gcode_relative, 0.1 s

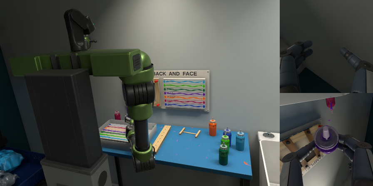R 622 109 164, 73 67 8, -68 72 14, 39, tips 0 -28 144, 12 28 146, -12 28 146. L 757 466 774, 80 29 53, 50 18 -85, 65, tips 0 41 145, 12 -41 146, -12 -41 146. Base. Camera -678 -573 805, 87 39 -30, 38 -92 -10

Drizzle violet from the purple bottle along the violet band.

T1 G91 G1 X-0.4 Y-10.4 Z-0.8 A0.0 B0.0 C0.0 S23.9
T2 G91 G1 X0.0 Y0.0 Z0.0 A0.0 B0.0 C0.0 S66.1
